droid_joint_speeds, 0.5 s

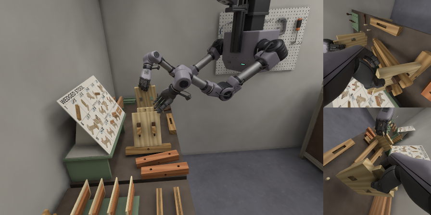R joints 49 7 82 34 -103 -62, 658 -252 1048, 23 -14 -96, 36 93 -5, 18, tips 15 29 125, 22 62 126, 5 62 126, -12 61 122, -30 57 109. L joints 46 -14 78 18 -94 -120, 695 85 1019, 75 0 -66, 33 87 37, 46, tips 15 -16 124, 23 -78 125, 5 -77 125, -14 -78 121, -35 -78 109. Torso joints 624. Base. Camera 1003 884 1416, -34 -85 -40, -92 40 -5

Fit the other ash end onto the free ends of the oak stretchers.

[-0.09, -0.17, -0.09, -0.10, 0.20, -0.21, 0.97, 0.000, 0.000, 0.000, 0.000, 0.000, 0.000, 0.000, 0.000, 0.000, 0.000, 0.000, 0.000, 0.000, 0.000, 0.000, 0.00, 0.00, 0.00, 0.00, 0.00, 0.00, 0.52, 0.000, 0.000, 0.000, 0.000, 0.000, 0.000, 0.000, 0.000, 0.000, 0.000, 0.000, 0.000, 0.000, 0.000, 0.000, 0.000, 0.000, 0.000, 0.000]
